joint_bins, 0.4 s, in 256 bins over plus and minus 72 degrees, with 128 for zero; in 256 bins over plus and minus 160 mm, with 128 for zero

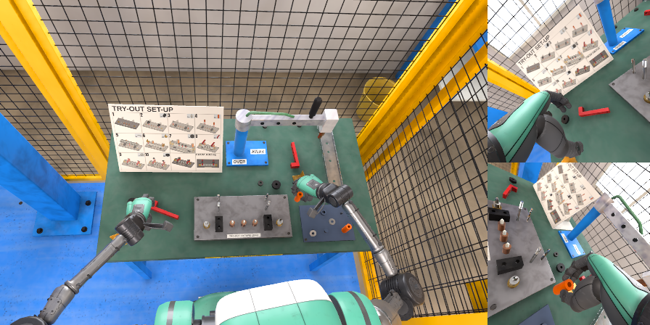R joints 25 51 -28 107 60 -63 -6, 484 -214 140, 2 1 -100, 80 60 2, 15, tips 15 31 124, 24 61 125, 6 62 125, -10 43 56, -22 42 50. L joints 17 93 -34 127 51 -47 53, 412 328 172, 1 0 -100, -100 0 -1, 68, tips 15 -6 124, 24 -88 125, 6 -89 125, -10 -40 66, -22 -39 60. Torso joints 382. Base. Camera 39 120 1336, 44 -10 -89, -6 -100 8

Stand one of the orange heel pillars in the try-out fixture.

147 105 114 120 118 116 131 0 128 130 127 128 127 127 128 127 128 128 128 128 128 128 128 128 128 128 128 128 128 128 182 128 128 128 128 128 128 128 128 128 128 128 128 128 128 128 128 128 128 128
